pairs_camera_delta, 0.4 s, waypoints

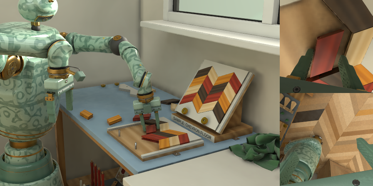R -256 64 1224, 0 96 29, -28 27 -92, 110. L 47 142 1584, 18 94 28, 98 -17 -6, 48. Base. Camera 628, 0 -96 -29

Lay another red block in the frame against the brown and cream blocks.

R: position x=+0 y=+0 z=+0 | L: position x=+16 y=-4 z=-1 rotation rx=+0.0 ry=+1.3 rz=-4.3 | base forward=+0 left=+0 turn_left=+0.0
